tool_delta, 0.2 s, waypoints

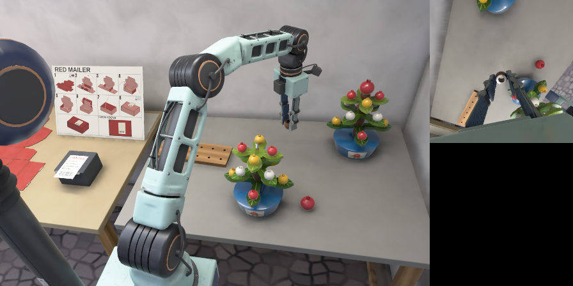R 175 676 883, 1 100 1, 47 0 -89, 30. Base. Camera 890, -6 64 76, 99 10 0

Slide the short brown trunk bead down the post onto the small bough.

R462520465499499500491 B500500500
